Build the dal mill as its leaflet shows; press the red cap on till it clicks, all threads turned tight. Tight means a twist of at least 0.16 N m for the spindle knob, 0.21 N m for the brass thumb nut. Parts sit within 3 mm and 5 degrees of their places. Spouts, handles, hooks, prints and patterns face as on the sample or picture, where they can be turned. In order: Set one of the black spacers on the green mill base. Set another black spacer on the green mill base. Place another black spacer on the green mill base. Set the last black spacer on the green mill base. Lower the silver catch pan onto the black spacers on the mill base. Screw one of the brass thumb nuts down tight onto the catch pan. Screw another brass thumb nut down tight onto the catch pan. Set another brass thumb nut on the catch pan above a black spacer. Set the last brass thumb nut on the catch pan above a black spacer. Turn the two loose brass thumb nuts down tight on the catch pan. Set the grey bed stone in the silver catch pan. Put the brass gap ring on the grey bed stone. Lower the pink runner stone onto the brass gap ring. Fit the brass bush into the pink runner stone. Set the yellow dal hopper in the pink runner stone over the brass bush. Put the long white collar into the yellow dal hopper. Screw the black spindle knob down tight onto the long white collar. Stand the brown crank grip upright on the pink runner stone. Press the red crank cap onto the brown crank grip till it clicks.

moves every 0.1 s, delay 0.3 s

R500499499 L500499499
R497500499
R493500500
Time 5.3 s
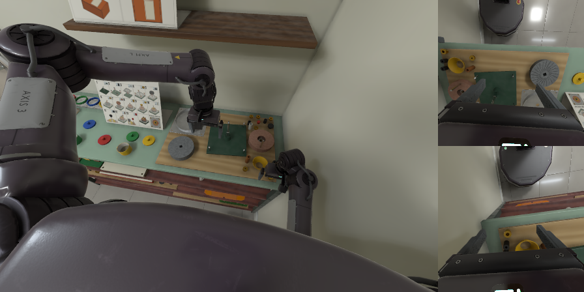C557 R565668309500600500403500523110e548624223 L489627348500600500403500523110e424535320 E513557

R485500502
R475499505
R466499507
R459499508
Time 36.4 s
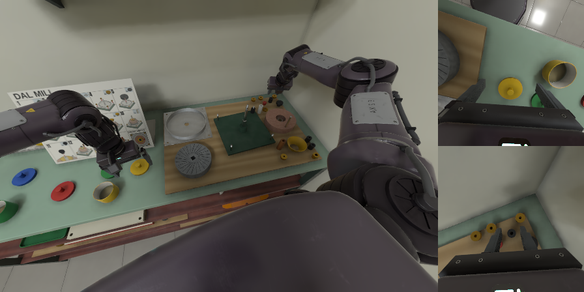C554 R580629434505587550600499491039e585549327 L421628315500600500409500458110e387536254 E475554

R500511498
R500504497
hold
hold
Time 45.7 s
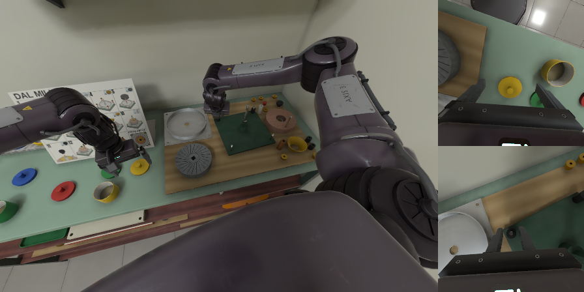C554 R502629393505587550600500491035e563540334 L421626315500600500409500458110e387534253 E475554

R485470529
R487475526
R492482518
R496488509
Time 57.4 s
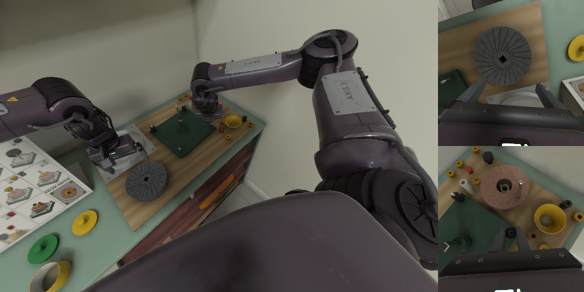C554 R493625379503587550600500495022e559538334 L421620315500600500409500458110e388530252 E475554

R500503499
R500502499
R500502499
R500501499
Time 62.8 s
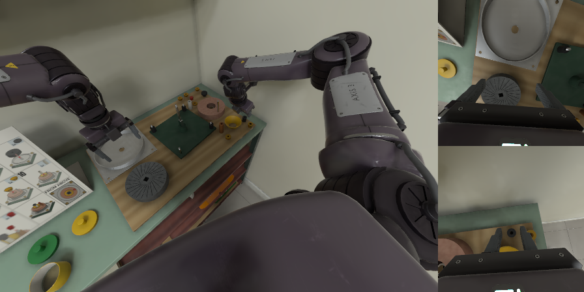C554 R538629395537587534567501426039e567538332 L417609327500600500558500582110e399515257 E475554

R499517499
R500511499
R500505499
hold
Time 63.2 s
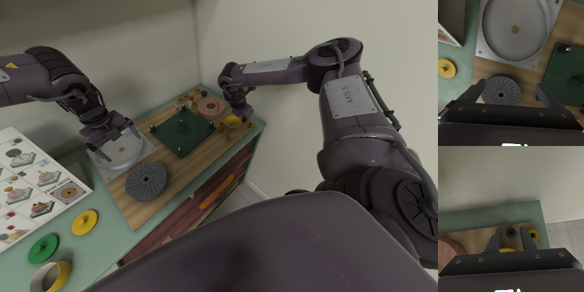C554 R538636395537587534567501426039e565541333 L417609327500600500558500582110e399515257 E475554

R500498498
R500498498500500500461
hold
hold
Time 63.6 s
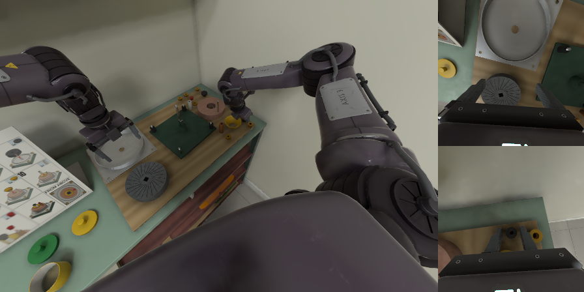C554 R537639395537587534567501426039e565543333 L417609327500600500558500582110e399515257 E475554

hold
hold
hold
hold
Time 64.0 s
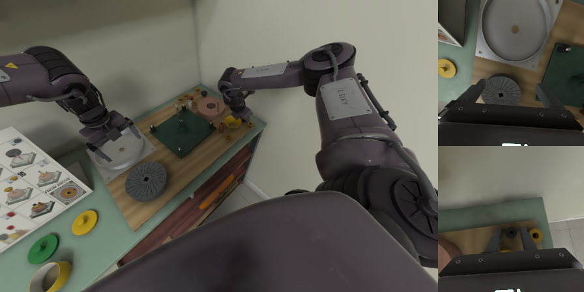C554 R537639395537587534567501426026e565543333 L417609327500600500558500582110e399515257 E475554

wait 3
R500493499
R499486498500498500500e497491500
R493477493500494500500e500486499
R485470487500491500500
R475470480500490500500
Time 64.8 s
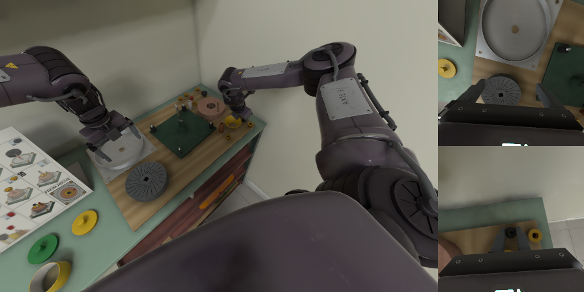C554 R537638395537587534567501426022e565543333 L417609327500600500558500582110e399515257 E475554

R467473473500490499500e488483499
R461477470500490499500e480480499
R459481469500489500500e477476497
R459486467500489500500e474479497
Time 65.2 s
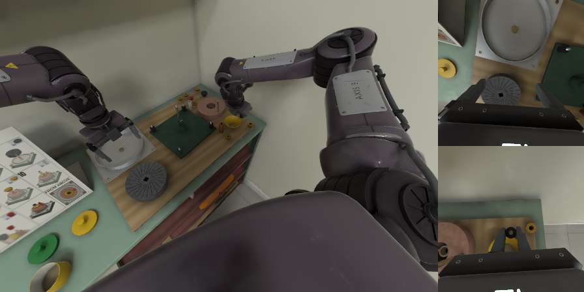C554 R529625388532587539577501436022e566533332 L417609327500600500558500582110e399515257 E475554

R459490467500489500500e471481496
R459494467499489500500e468483495
R459497466499489500500e467488495
R458499466500489500500e464488493
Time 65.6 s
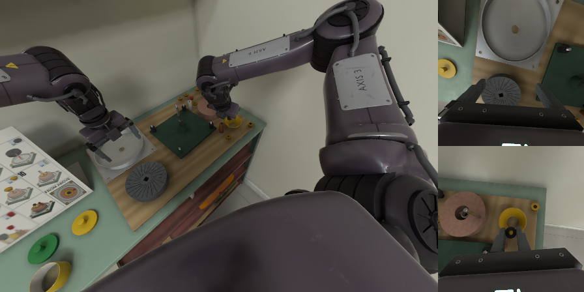C554 R513618377526586543585500448022e559525331 L417609327500600500558500582110e399515257 E475554

R458501466500489500500e463492492
R459502466500489500500e465498493
R459504467500489501500e466503493
R459506467500489501500
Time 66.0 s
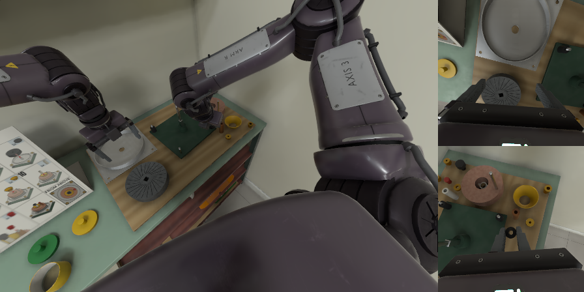C554 R492617360518586547594500466022e540518327 L417609327500600500558500582110e399515257 E475554

R460508467500489500500
R463508470500490500500e464500484
R468507474500491501500e469496482
R478505481500494500500e480500489
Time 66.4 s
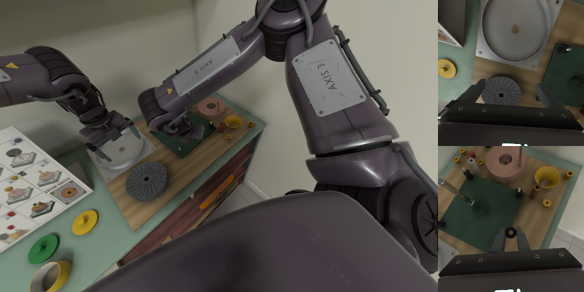C554 R473620346509586549598500482022e524519324 L417609327500600500558500582110e399515257 E475554

R488503489500497500500e489503495
R496501496
R501500499500499501500
hold
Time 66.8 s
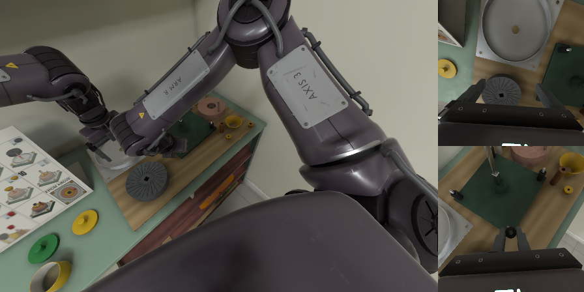C554 R461623336504586550600500493022e514519318 L417609328500600500558500582110e400515258 E475554

R501499499500500500500
R501499499
hold
hold
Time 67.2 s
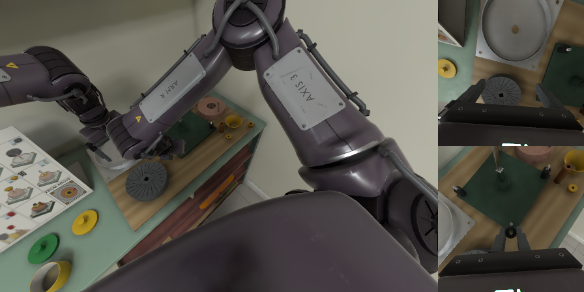C554 R460623336502586550600500494022e514519318 L417609327500600500558500582110e399515257 E475554

hold
hold
hold
hold
R502499500
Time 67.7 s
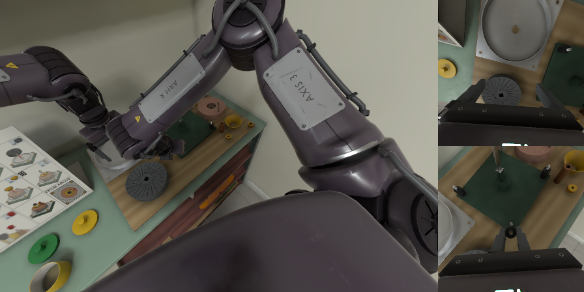C554 R460623336503586550600500494022e514519318 L417609327500600500558500582110e399515257 E475554

hold
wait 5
R502500505
R502500510
R502500512
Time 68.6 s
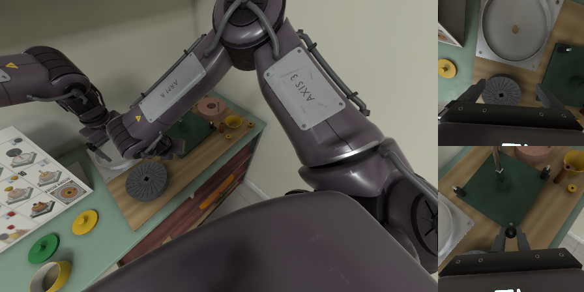C554 R460623336503586550600500494022e514519318 L417609327500600500558500582110e399515257 E475554

R502501511
R502504506
R501506501
R501507499
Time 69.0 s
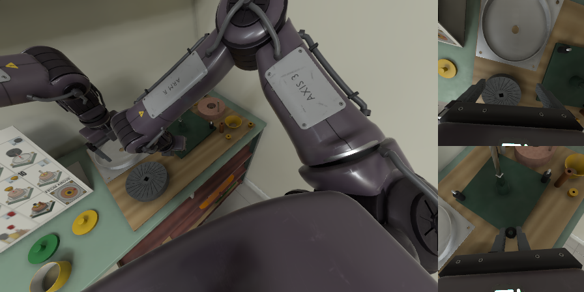C554 R460623340503586550600500494022e515519319 L417609327500600500558500582110e399515257 E475554

R501507499
R501505499
R501503499
R502502499
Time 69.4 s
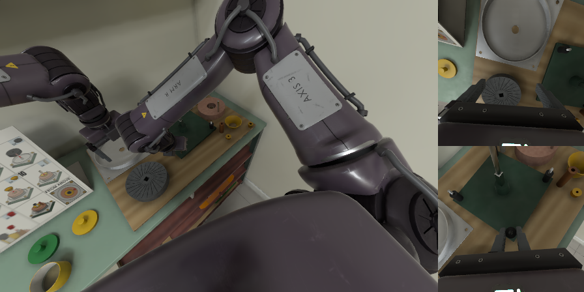C554 R460627341503586550600500494022e515521320 L417609327500600500558500582110e399515257 E475554

R502502499
hold
hold
hold
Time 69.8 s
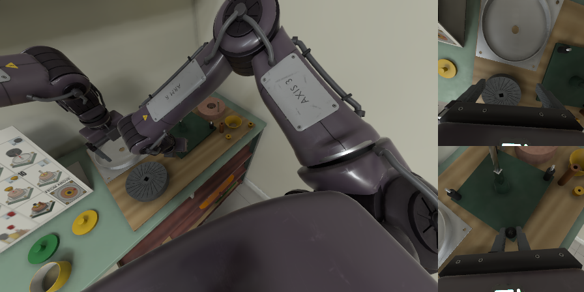C554 R460628341503586550600500494022e515522320 L417609327500600500558500582110e399515257 E475554

R501504500
R501509500
R501512499
R501512499
R501509499
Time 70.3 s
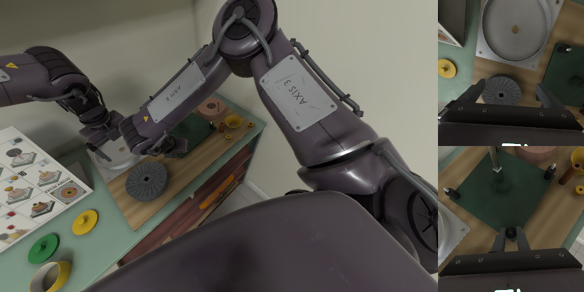C554 R460630341503587550600500494022e514524320 L417609327500600500558500582110e399515257 E475554

R501505499500500500513
R501502500
hold
hold
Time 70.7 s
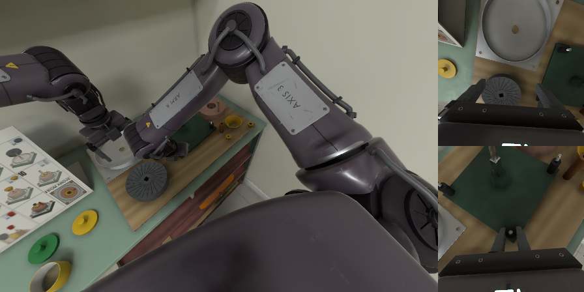C554 R460635341503586550600500494022e513527320 L417609327500600500558500582110e399515257 E475554

R502499499
hold
hold
hold
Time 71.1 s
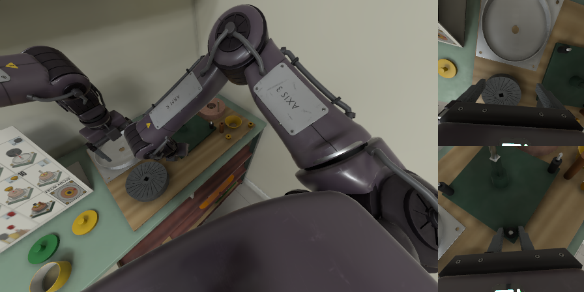C554 R460635341503586550600500494035e512527320 L417609327500600500558500582110e399515257 E475554

R501493499 L497501499501500502460
R501486500500499500500 L491504499502500504460
R499478501501495500500 L483508498505499508460
R495474502502490500485e509481497 L475511498507499511500e488510494
R485477506502486500500e506483496 L469513498509499513460
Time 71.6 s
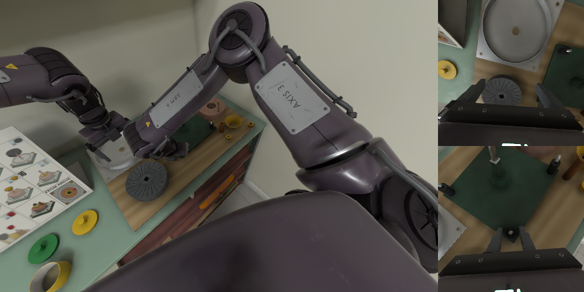C554 R460633341503586550600500495035e513526320 L415610327498600501558500582110e399515257 E475554

R476483512502483501500 L465515498510499514460e486513491
R470491516503483501500 L464515498510499514460e484520491
R467496517503483501500e497508502 L465514498509499514464e483524491
R464498517503482501500e498515507 L465514498509499515500e484525491
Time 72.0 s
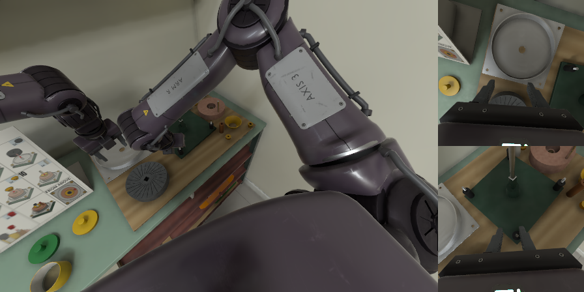C554 R455624344494585552599500512035e516519319 L403616327481597513557500582063e395518254 E475554

R463498518503482502500e499519508 L466514498510499515500e486523491
R465499517503483502500e498519507 L469512498509499514500e488522491
R466499517503483502500e496517505 L473510498508500512500e491519492
R466500516502482502500e496520505 L480507498506500509500e494514495
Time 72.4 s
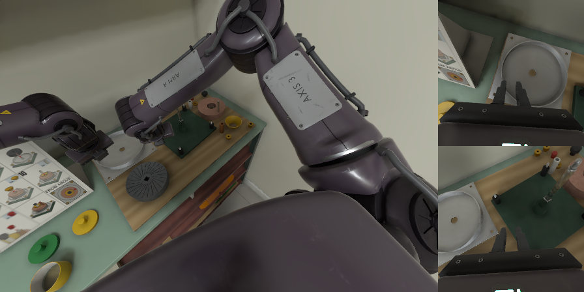C554 R440622352479583552592500538020e516521320 L387623327461588526555500583020e387527249 E475554

R466502515502482502500e496522505 L488503498504500506500e496511497
R466505516502482503500e493526504 L496501499
R465507516502483503500e490528500
R467509515502484503500e486533498
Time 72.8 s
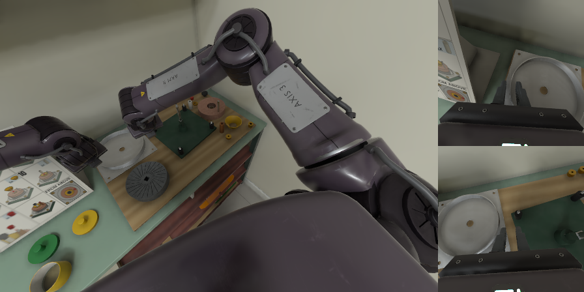C554 R424622360464580547579500561020e515528322 L376627326447578534555500584020e383534245 E475554

R471509512502486502500e485530494
R480507508501490502500e485523493
R488503503500494502500e490514494
R496501501500497501500e494509496
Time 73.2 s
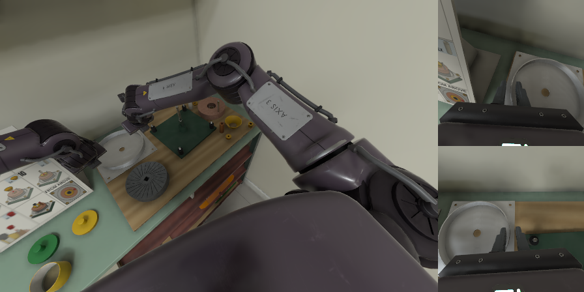C554 R408626367450578539561500579020e511539323 L375627326446577535555500584020e382536244 E475554

hold
R502499499
hold
hold
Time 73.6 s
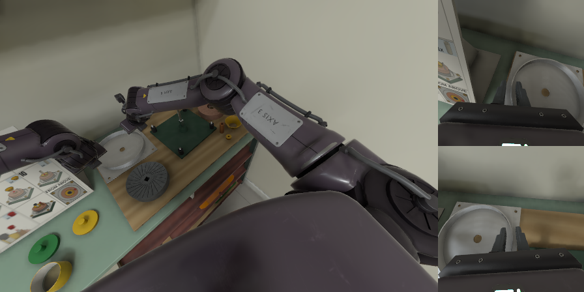C554 R403628369446577535555500584020e507546321 L375628326446577535555500584020e382536244 E475554

hold
hold
R503499498 L502499500
hold
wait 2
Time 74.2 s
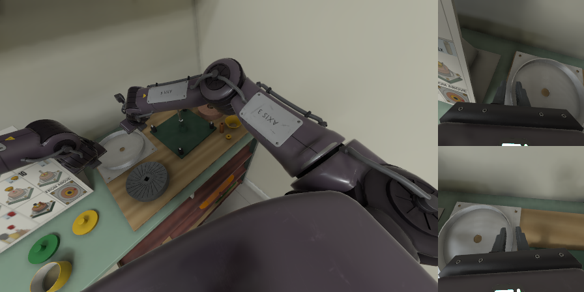C554 R403627369446577535555500584020e508545321 L375628326447577535555500584020e382536244 E475554

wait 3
R502504499 L502503500
R502510499 L502509500
R501517500 L501517500e500515507
R501521500e495525496 L501522500e499521506
R502520499 L501520500e500517505
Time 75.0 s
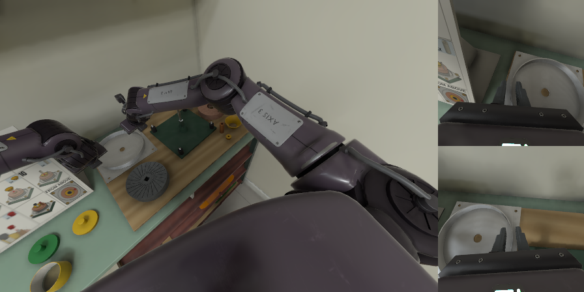C554 R403628369446577535555500584020e507546321 L375628326447577535555500584020e382536244 E475554

R503513499 L501512499
R502504499 L502504499
hold
hold
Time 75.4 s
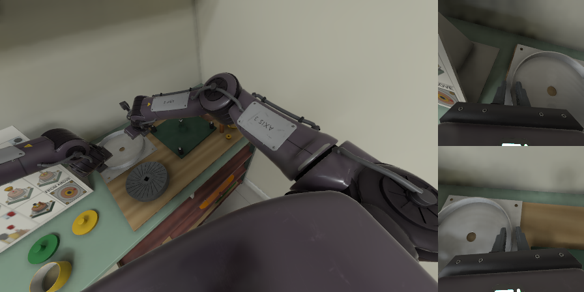C554 R403638369446577535555500584020e507554320 L375637326446577535555500584020e382543246 E475554

R502499499500500500480 L501499500500500501480
hold
hold
L502499499
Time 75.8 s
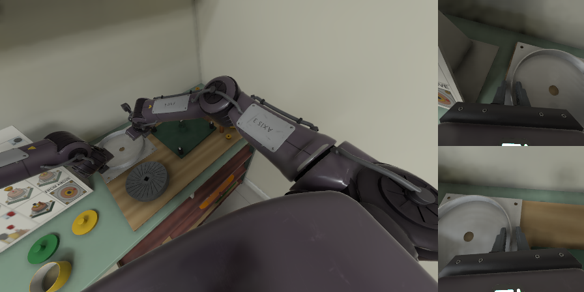C554 R403638369446577535555500584020e506554320 L375638326446577535555500584020e382543246 E475554

R502499498
L501499498500500500500
hold
hold
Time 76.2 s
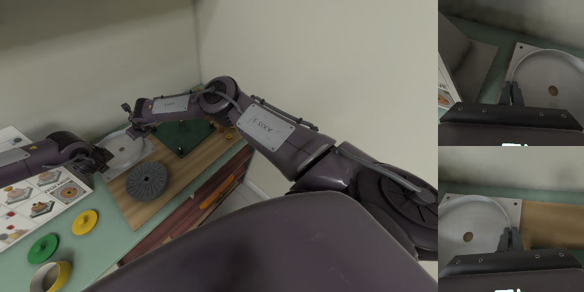C554 R403638369446577535555500584003e506554320 L375638327446576535555500584004e382543246 E475554

R502495499 L502496499
R502491499 L502492499
R502484499 L501485499
R503481499 L502481499
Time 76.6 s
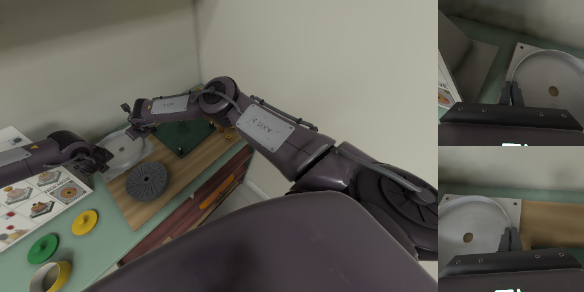C554 R403638369447577536556500583003e506554320 L375638326445576535554500584004e382543247 E475554

R503483499 L502483499
R503488499 L502488499
R502493500
L501497500
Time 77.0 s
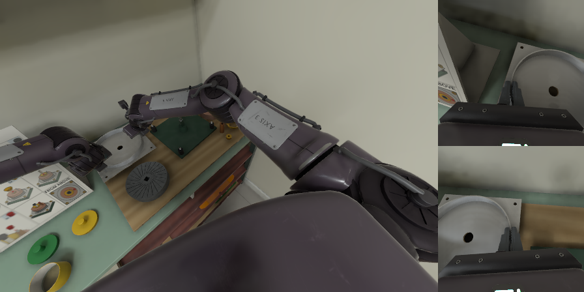C554 R403633369447577536556500583003e507550321 L376633326446577534554501584004e382541245 E475554

hold
hold
R503494499 L502493499
R503489499 L502488499
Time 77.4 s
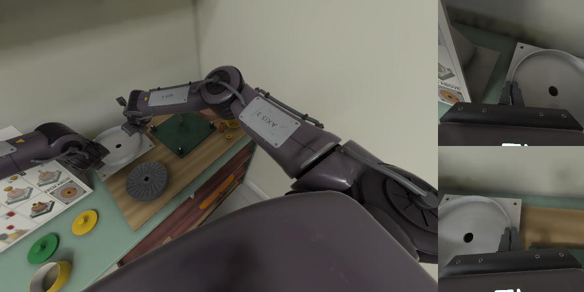C554 R403631369447577536556500583003e507549321 L376631326446577534554500584004e382540245 E475554

R504481500 L503481500
R506474501 L505474501
R511467502 L510467502
R515462505 L516463504
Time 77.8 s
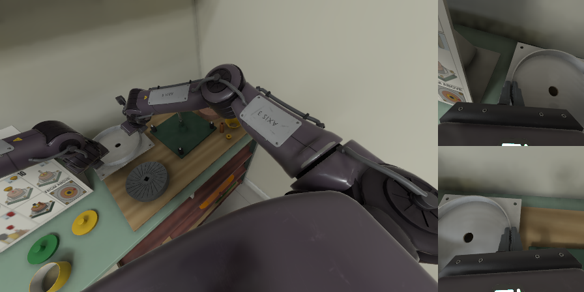C554 R403629369447577536556500583003e508548321 L376629326445577534554501584004e382539244 E475554

R520462508500497500500 L521463507500500500500e508483509
R523464509 L524465508e513477514
R524467510 L525467509e518471516
R525468510500497501500 L527468509501500500500e521469515
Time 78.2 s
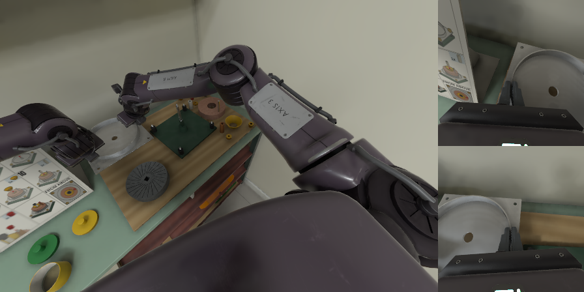C554 R408614371447577536556500583003e516537325 L380614328446577534554501584004e384532246 E475554

R527469510 L528469510e525469516
R529472511 L530472511e529470516
R532476512500497500500 L533476511501500500500e533472517
R534480513 L535481513e536475518
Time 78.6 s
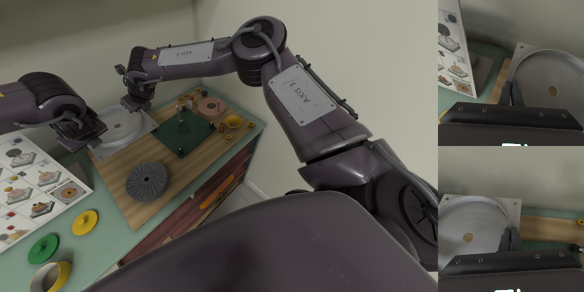C554 R416602375446577535554500584003e524530327 L389602332445577533552501585004e391522251 E475554

R536486514 L537486514e539480519
R537491514499497500500 L538490514500500501500e538487520
R537495515 L538495514e538492520
R536498515 L538499514e538496519
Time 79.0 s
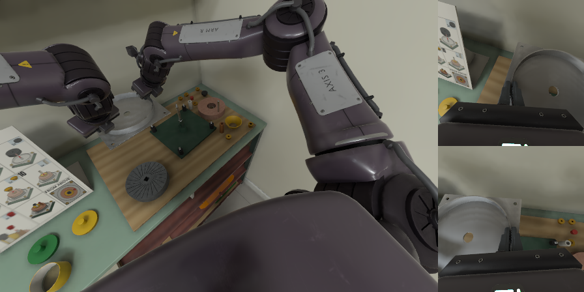C554 R429592381445576535553500585003e537524329 L403592337445577532551500586004e405509258 E475554

R536500514500498500500 L537501514501501500500e540498517
R536500514500498500500 L537501514501500500500e539502517
R536500513500497500500 L537501513e534508517
R535501513 L536501513e530512516
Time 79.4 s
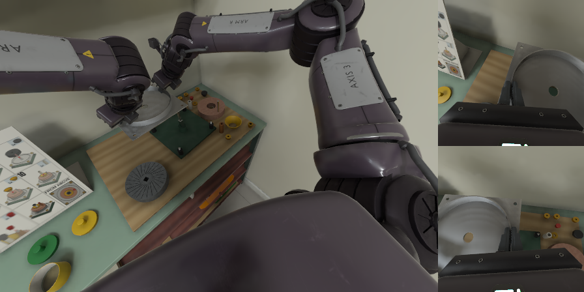C554 R445590388445577533552500586003e550523330 L420590344444577531550501587004e422504266 E475554

R530501511 L531501511501501500500e527512514
R524500508 L524500509
R516499505500498499500 L516500505501501500500
R509498502500497499500 L509499502
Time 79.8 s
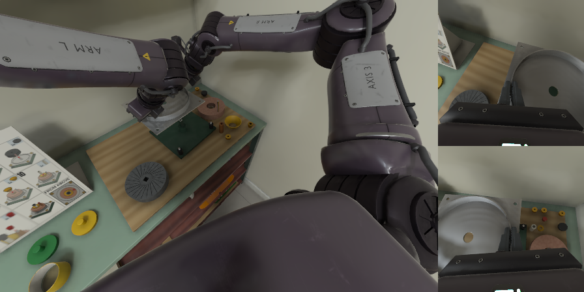C554 R461591394444576533551500586003e562524329 L436591350444577530548501587004e438506273 E475554

L503499500
hold
R500498497 L499498498
hold
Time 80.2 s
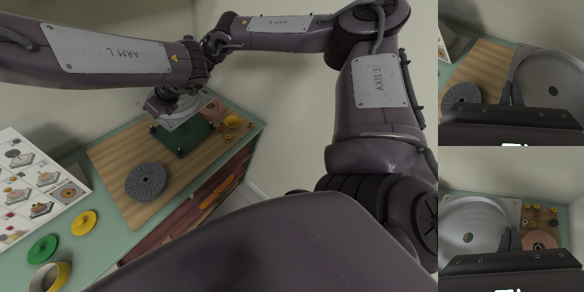C554 R469592398444577532550500587003e567525328 L444592353444577530548500588004e445509275 E475554

hold
hold
hold
hold
R499499497 L498499497
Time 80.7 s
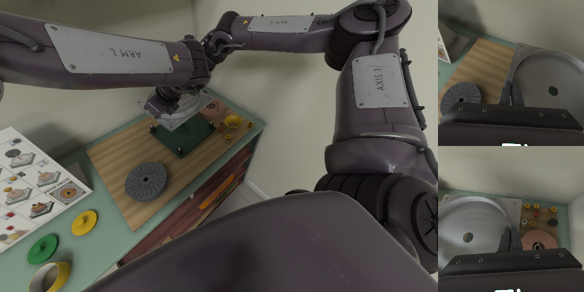C554 R469592398444577532550500587003e567525328 L445592354444577530548500588004e446509276 E475554

R498501496 L497501497
R498503496 L497504498
R499507497 L498507498
R500515497 L499515498
R501523498 L500523498
R501528498 L500528499
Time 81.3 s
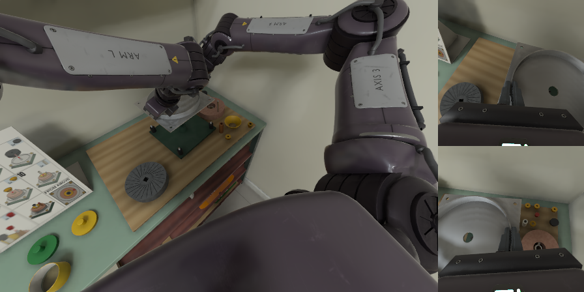C554 R469593398445577532550500587003e567525329 L444593353444577530548500588004e445510276 E475554

R501530498e493513505 L500531499
R500529497e492513505 L500529498
R500525496e492513505 L499525497
R500517497 L499517498
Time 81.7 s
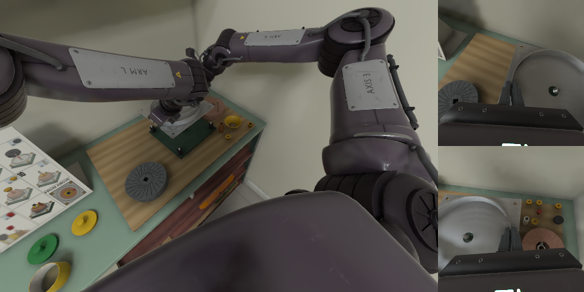C554 R469605398445577532550500587003e566531331 L444605354444577530548500588004e445517280 E475554

R501509497 L500509498
R501503497 L500503498
hold
hold
